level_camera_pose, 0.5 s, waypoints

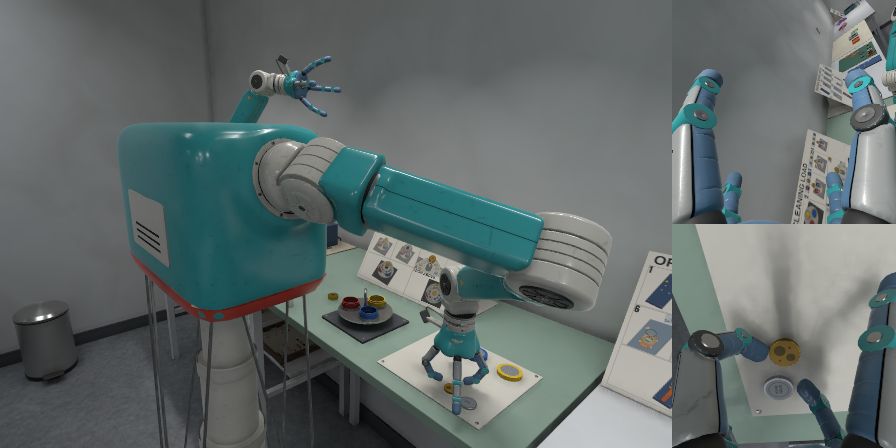R 236 512 695, -1 100 0, 98 1 -21, 39, tips 0 -26 111, 93 0 111, 0 26 111, -94 0 111. L -29 -82 1180, 89 7 -46, -45 -5 -89, 126, tips 0 73 123, 73 0 123, 0 -73 123, -73 0 123. Base. Camera 532, 0 26 97, 100 0 0
R559628424499600500598501479039t500500500i500500500m500500500r500500500 L493479545589507454455495411126t500500500i500500500m500500500r500500500 B500500500

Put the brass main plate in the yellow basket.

R559633425499600500598501479040i501500499r497500497 L493480545
